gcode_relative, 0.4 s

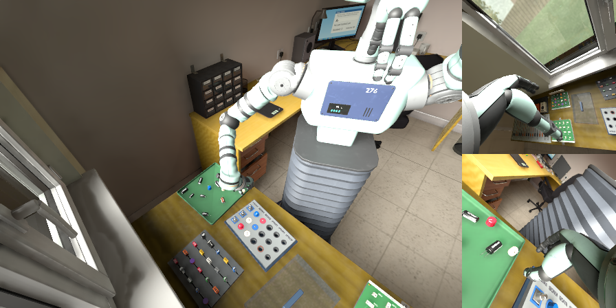R 215 -332 63, 1 0 -100, -83 56 0, 25, tips 13 13 105, 13 65 106, 5 37 62. L 398 -80 740, 0 0 -100, -100 0 0, 81, tips 13 10 103, 18 -89 104, 3 -90 105. Base. Camera 777 -187 875, -67 -25 -70, -30 95 -5

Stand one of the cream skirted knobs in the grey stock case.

T1 G91 G1 X-22.8 Y-19.8 Z-12.2 A-0.2 B0.0 C2.9 S24.8
T2 G91 G1 X0.2 Y0.3 Z0.0
